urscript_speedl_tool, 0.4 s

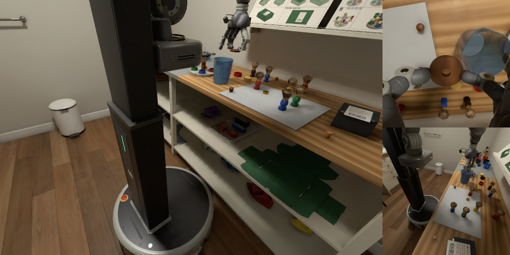R 248 161 1038, 0 100 0, -42 0 91, 48, tips 0 -37 159, 30 100 174, 0 34 161, -30 100 174. Base. Camera 1226, 2 55 84, 100 -3 0

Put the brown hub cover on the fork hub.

speedl(in_tool([0.023, 0.033, 0.001, 0.00, 0.00, -0.02]), a=5)
rq_move(200)
set_thumb([0.000, 0.000, 0.000])
set_index([0.000, 0.000, 0.000])
set_middle([0.000, 0.000, 0.000])
set_ring([0.000, 0.000, 0.000])
set_base([0.000, 0.000, 0.000])
